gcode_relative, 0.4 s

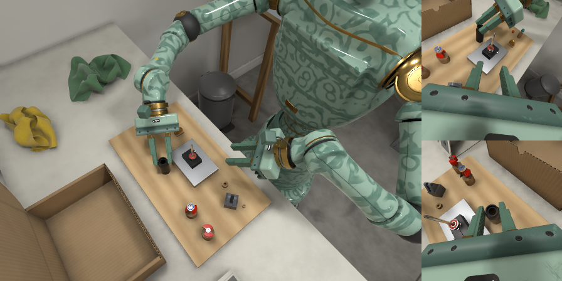R 650 -23 75, 34 71 -62, 90 -43 0, 28. L 502 95 135, 49 -66 -57, -80 -60 0, 34. Base. Camera 729 306 697, -31 -42 -85, -83 56 2

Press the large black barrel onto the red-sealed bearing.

T1 G91 G1 X-0.5 Y-0.2 Z0.0 A0.0 B-0.2 C0.1 S37.8
